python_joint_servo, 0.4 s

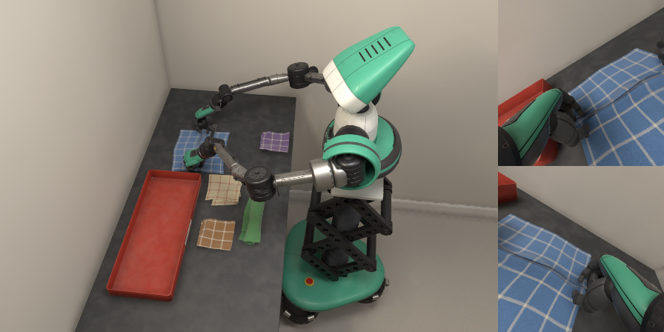R joints 72 36 -76 64 66 -45 28, 670 -190 863, -3 17 -98, 100 9 -1, 8, tips 16 30 122, 16 64 123, 6 43 71, -10 40 63, -21 39 57. L joints 83 20 -96 70 51 -52 74, 642 30 863, 0 -17 -99, -100 -9 2, 7, tips 16 -31 122, 17 -62 123, 6 -44 71, -10 -40 63, -21 -39 57. Torso joints 279. Base. Camera 150 1208 2229, 15 -66 -74, -98 -21 0
right.servo_j([1.261, 0.629, -1.329, 1.118, 1.157, -0.784, 0.496])
right.gripper.move(0.008)
right.move_thumb(0.016, 0.030, 0.122)
right.move_index(0.016, 0.064, 0.123)
right.move_middle(0.006, 0.043, 0.071)
right.move_ring(-0.010, 0.040, 0.063)
right.move_little(-0.021, 0.039, 0.057)
left.servo_j([1.448, 0.356, -1.679, 1.214, 0.893, -0.905, 1.287])
left.gripper.move(0.007)
left.move_thumb(0.016, -0.031, 0.122)
left.move_index(0.017, -0.062, 0.123)
left.move_middle(0.006, -0.044, 0.071)
left.move_ring(-0.010, -0.040, 0.063)
left.move_little(-0.021, -0.039, 0.057)
torso.move(0.279)
base.move(0.000, 0.000, 0.000)

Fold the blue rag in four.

right.servo_j([1.260, 0.623, -1.330, 1.108, 1.162, -0.785, 0.491])
right.gripper.move(0.014)
right.move_thumb(0.015, 0.025, 0.124)
right.move_index(0.015, 0.068, 0.124)
right.move_little(-0.020, 0.039, 0.057)
left.servo_j([1.445, 0.352, -1.680, 1.208, 0.896, -0.905, 1.284])
left.gripper.move(0.014)
left.move_thumb(0.015, -0.025, 0.124)
left.move_index(0.016, -0.068, 0.125)
left.move_middle(0.007, -0.044, 0.071)
